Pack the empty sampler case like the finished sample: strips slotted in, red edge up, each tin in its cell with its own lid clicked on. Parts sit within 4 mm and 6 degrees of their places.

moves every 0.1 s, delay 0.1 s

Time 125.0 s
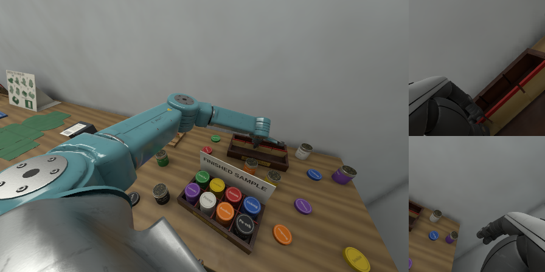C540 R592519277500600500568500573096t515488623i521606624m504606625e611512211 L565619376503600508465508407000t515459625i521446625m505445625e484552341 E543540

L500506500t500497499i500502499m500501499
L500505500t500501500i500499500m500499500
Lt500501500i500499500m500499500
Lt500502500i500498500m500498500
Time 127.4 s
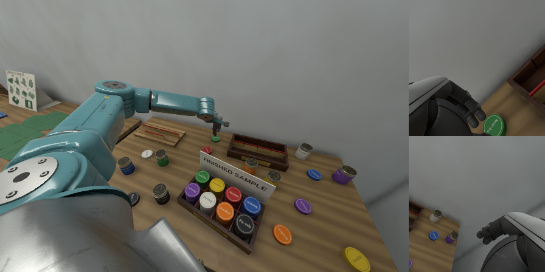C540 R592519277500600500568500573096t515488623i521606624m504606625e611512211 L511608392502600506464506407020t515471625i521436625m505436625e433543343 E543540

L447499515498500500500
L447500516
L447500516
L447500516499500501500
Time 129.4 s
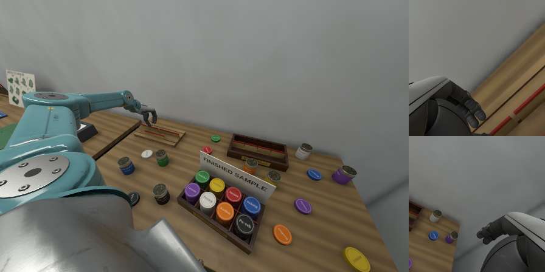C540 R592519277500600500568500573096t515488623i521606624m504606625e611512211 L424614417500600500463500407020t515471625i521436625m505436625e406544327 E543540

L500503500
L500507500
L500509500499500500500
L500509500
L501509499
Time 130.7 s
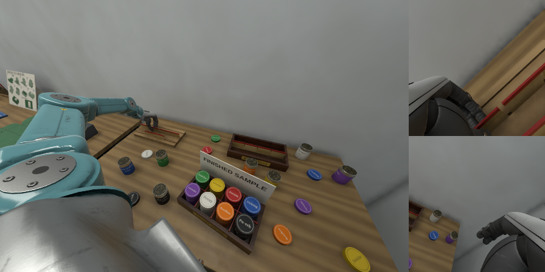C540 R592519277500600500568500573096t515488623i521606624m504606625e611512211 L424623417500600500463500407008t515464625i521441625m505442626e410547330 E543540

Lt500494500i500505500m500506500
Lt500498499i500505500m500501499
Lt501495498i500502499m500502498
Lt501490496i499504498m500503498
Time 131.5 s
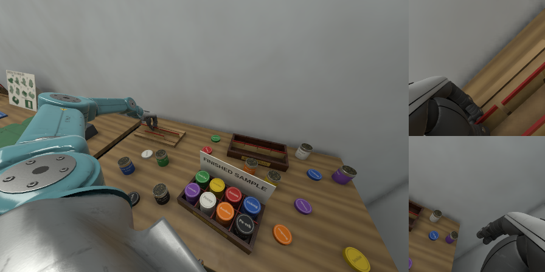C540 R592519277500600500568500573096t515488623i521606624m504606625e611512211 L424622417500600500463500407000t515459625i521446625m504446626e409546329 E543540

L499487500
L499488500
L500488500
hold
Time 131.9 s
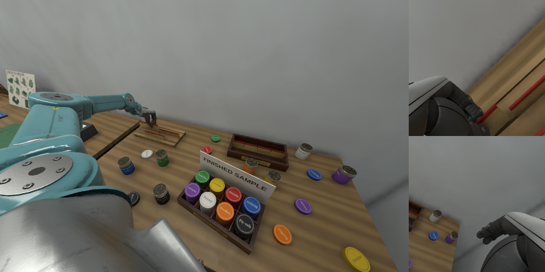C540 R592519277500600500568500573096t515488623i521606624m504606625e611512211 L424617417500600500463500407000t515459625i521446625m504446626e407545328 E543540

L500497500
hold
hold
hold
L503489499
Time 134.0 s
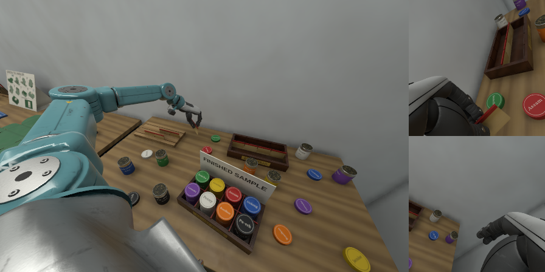C540 R592519277500600500568500573096t515488623i521606624m504606625e611512211 L491603394505600501406505466000t515459625i521446625m504446625e417543335 E543540

L552501483500519499500
L553501483500519499500
L553500483501519499500
L552500482501519499500
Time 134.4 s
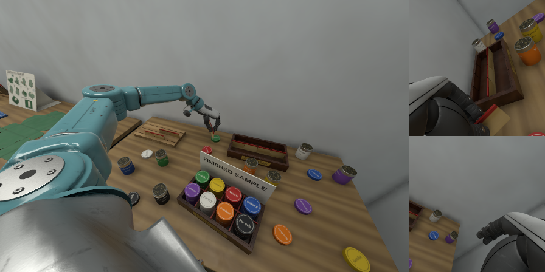C540 R592519277500600500568500573096t515488623i521606624m504606625e611512211 L513603387506600500400506493000t515459625i521446625m504446625e431545342 E543540

L552501482501519499500e545504509
L552501482500518498500t500487495i500509496e549503507
L552501483501518498500
L548504484501518499500
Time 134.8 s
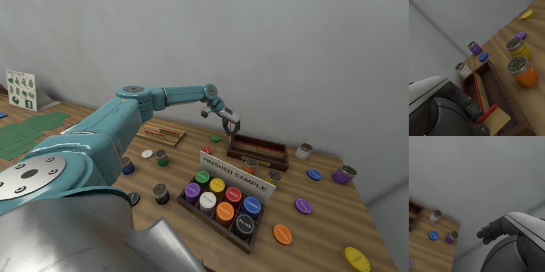C540 R592519277500600500568500573096t515488623i521606624m504606625e611512211 L535604380507600499402508520000t515459625i521446625m504446625e450547346 E543540

L542508486501517499500
L528514491501511499500
L514517495
L504513499500500500500
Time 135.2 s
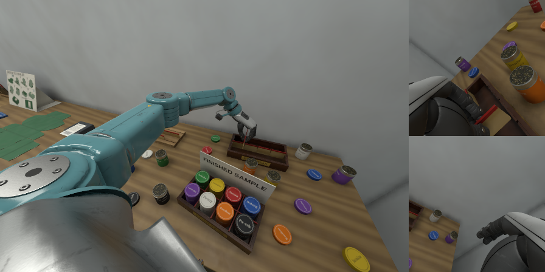C540 R592520277500600500568500573096t515488623i521606624m504606625e611512211 L550608375508600498408508539000t515459625i522446625m504446625e470551345 E543540

hold
L500501500
hold
hold
hold
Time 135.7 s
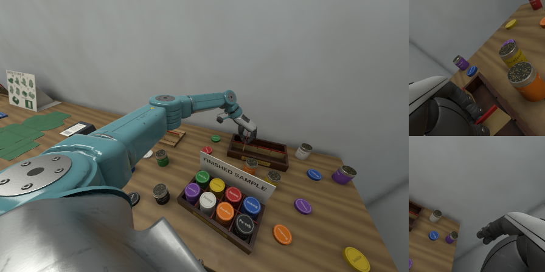C540 R592519277500600500568500573096t515488623i521606624m504606625e611512211 L551610375508600498408508539000t515459625i522446625m504446625e472553344 E543540

L500500500500499501500
L500500499
L500500498501499501500
hold
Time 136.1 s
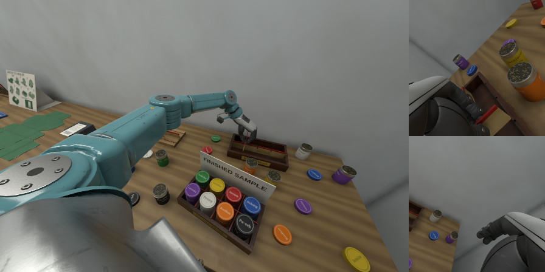C540 R592519277500600500568500573096t515488623i521606624m504606625e611512211 L551611374507600498408507538000t515459625i522446625m504446625e472553344 E543540

L499502500500499500500
L500504500
L500506500
L500505500
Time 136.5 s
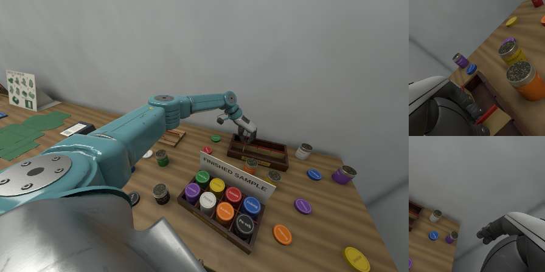C540 R592519277500600500568500573096t515488623i521606624m504606625e611512211 L551612374507600499407507537000t515459625i522446625m504446625e471553344 E543540

L500503500
L500501500
hold
hold
L500500500501499501500
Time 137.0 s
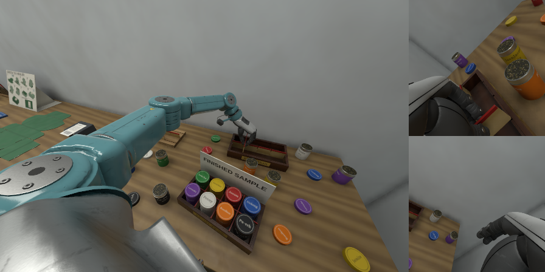C540 R592519277500600500568500573096t515488623i521606624m504606625e611512211 L551613374507600499407507537000t515459625i522446625m504446625e471554344 E543540

L501501500
L501501500
L500503500
L500503500
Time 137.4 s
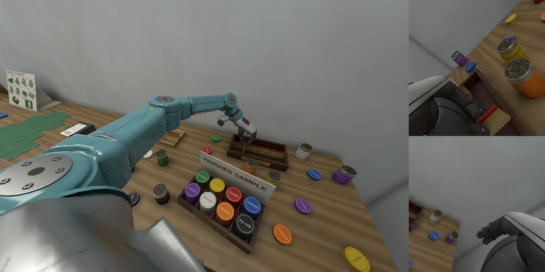C540 R592519277500600500568500573096t515488623i521606624m504606625e611512211 L551613374506600500407506536000t515459625i522447625m504446625e471554344 E543540

L500503500
hold
hold
hold
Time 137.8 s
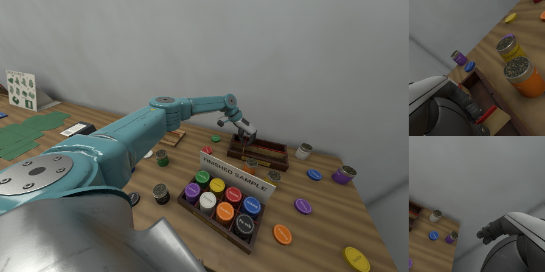C540 R592519277500600500568500573096t515488623i521606624m504606625e611512211 L551614374506600500407506536000t515459625i522447625m504446625e471555344 E543540

L500499500
L500498500
L500498500499500500500
L500499500498500501500
L501499501
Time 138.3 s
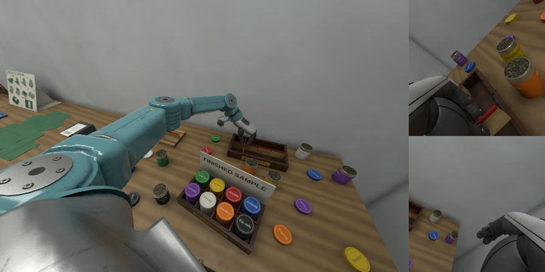C540 R592519277500600500568500573096t515488623i521606624m504606625e611512211 L551614374506600499407506536000t515459625i522447625m504446625e471554344 E543540

L501499501498500501500
hold
hold
hold
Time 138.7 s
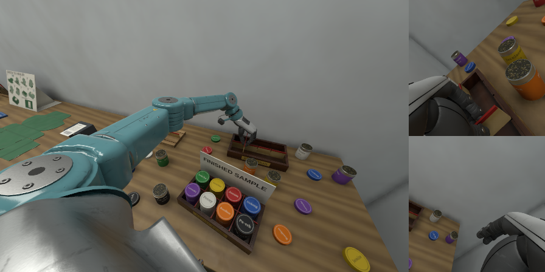C540 R592519277500600500568500573096t515488623i521606624m504606625e611512211 L551613374505600496407506536000t515459625i522447625m504446625e474554344 E543540

L500500500501499500500
L501500500
L501500500501499500500
hold
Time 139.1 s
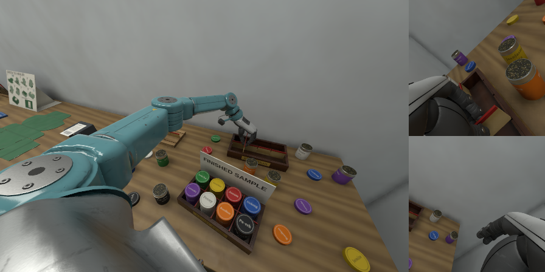C540 R592519277500600500568500573096t515488623i521606624m504606625e611512211 L551613374505600497407506535000t515459625i522447625m504446625e473554344 E543540

hold
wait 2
L500500500501500501500
L499501500
L499502499501500500500
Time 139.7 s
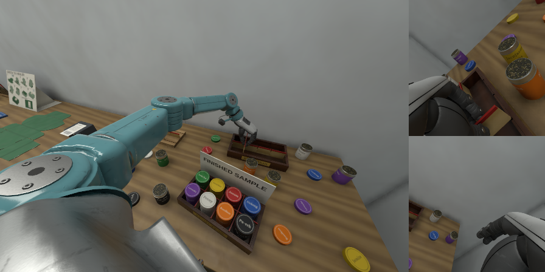C540 R592519277500600500568500573096t515488623i521606624m504606625e611512211 L551614374504600498406504535000t515459625i522447625m504446625e473554344 E543540

L500502499501500499500
L500502499502500499500
hold
hold
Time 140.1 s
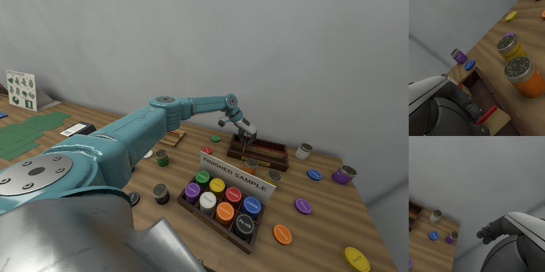C540 R592519277500600500568500573096t515488623i521606624m504606625e611512211 L551614374505600501406504535000t514459625i522447625m504446625e471554344 E543540

hold
L500504500
L500507500e502500500
L500509500
L500509500
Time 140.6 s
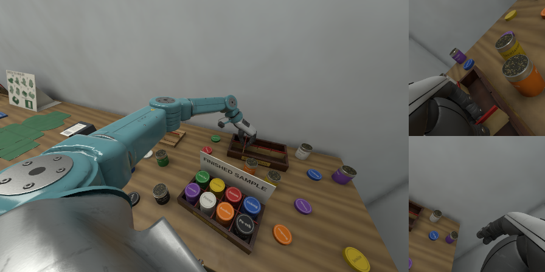C540 R592519277500600500568500573096t515488623i521606624m504606625e611512211 L551616374505600500406505535000t514459625i522447625m504446625e471555344 E543540

hold
L500502500
hold
hold
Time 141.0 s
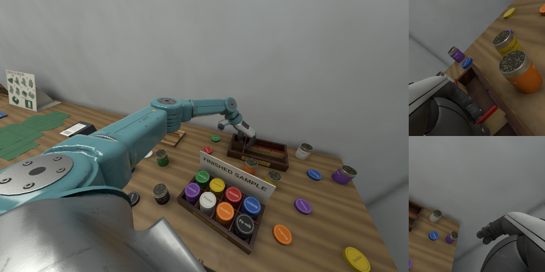C540 R592519277500600500568500573096t515488623i521606624m504606625e611512211 L551618374505600501406505535000t514460625i522447625m504446625e472555344 E543540

L500503500
L500506500
L500507500t501486495
L500507500t501489496i499506498m501504498
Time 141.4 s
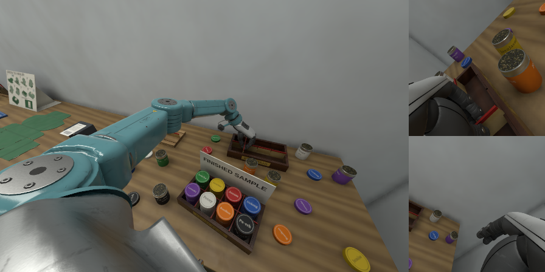C540 R592519277500600500568500573096t515488623i521606624m504606625e611512211 L551620374505600501406505535000t514459625i522447625m504446625e473556343 E543540

L500507500t500496499i500502499m500501499
L500507500t500501500i500499500m500499500
Lt500501500i500499500
L500502500t500502500i500498500m500498500
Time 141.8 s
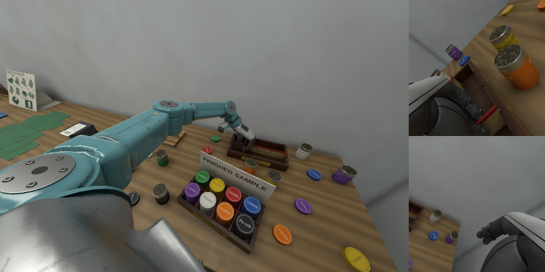C540 R592519277500600500568500573096t515488623i521606624m504606625e611512211 L551622374505600501406505535001t515461625i522445625m504445626e473558343 E543540

Lt500502500i500498500m500498500
Lt500507500i500494500m500494500
Lt500508500i500493500m500493500
Li500495501
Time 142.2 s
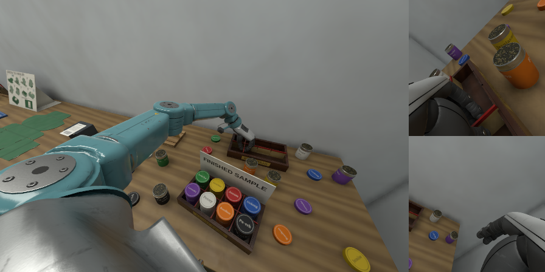C540 R592519277500600500568500573096t515488623i521606624m504606625e611512211 L551623374505600501406505535006t514464625i522442625m504442626e473558343 E543540

Lt501503500
L500499500i500499500
L500492500
L499482501
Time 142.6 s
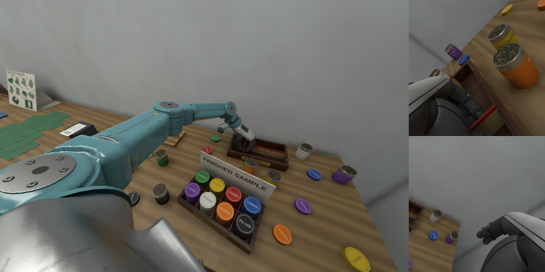C540 R592519277500600500568500573096t515488623i521606624m504606625e611512211 L551622374505600501407505535017t515470625i522437626m504437626e473557343 E543540

L494472503500498500500t500501500i499499500m500499500
L487467507500495501500
L478473512499490501500i500499500e473480507
L471482516499485501500
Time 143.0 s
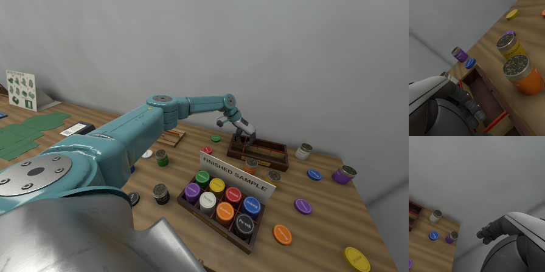C540 R592519277500600500568500573096t515488623i521606624m504606625e611512211 L548612376505600501405504532019t515470625i521437625m504436626e468553345 E543540

L467488518499483502500
L465490519499483502500
L465490519499483502500
L466492518499484502500
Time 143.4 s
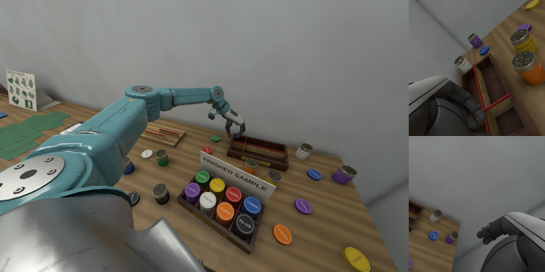C540 R592519277500600500568500573096t515488623i521606624m504606625e611512211 L535606383502600501400502510019t515470625i521436625m504436626e454547346 E543540

L473493515500487501500
L481495511500490501500
L490497506
hold
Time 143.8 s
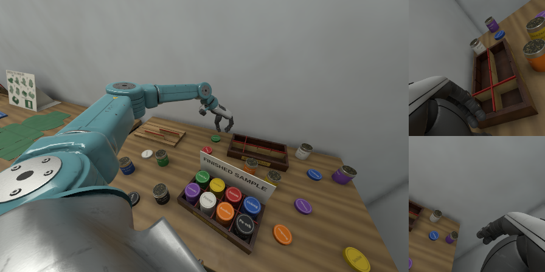C540 R592519277500600500568500573096t515488623i521606624m504606625e611512211 L523603389500600500401500489020t515470625i521436625m504436626e444544345 E543540

hold
hold
B499499503
B497494516
B493488534
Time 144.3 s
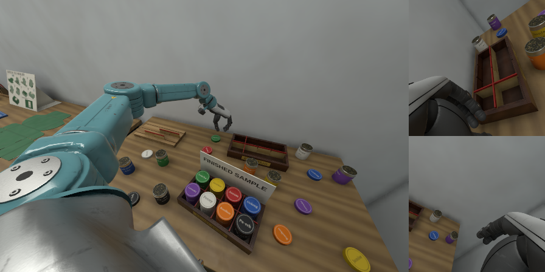C540 R592519277500600500568500573096t515488623i521606624m504606625e611512211 L523603389500600500401500489020t515470625i521436625m504436626e443544345 E543540

L499499500500499500500 B490483548
L499499499 B489481553
B490482548
B493487535
